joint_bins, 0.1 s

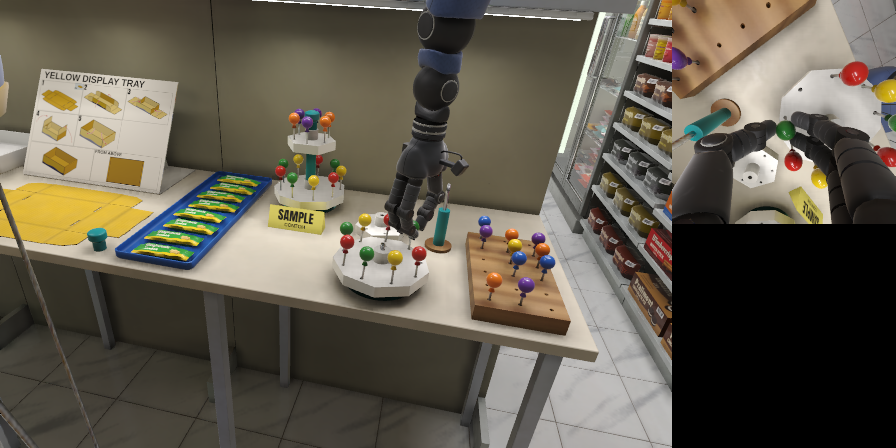R joints -17 111 -44 113 -26 -1 -14, 341 -750 69, 0 1 -100, -51 86 0, 16, tips 0 -21 176, 15 18 178, -15 18 178. Torso joints 880. Base. Camera -384 -432 464, 87 -19 -46, -19 -98 5

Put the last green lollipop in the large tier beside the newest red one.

128 128 128 128 128 128 128 34 128 127 128 128 130 128 128 130 128 128 128 128 128
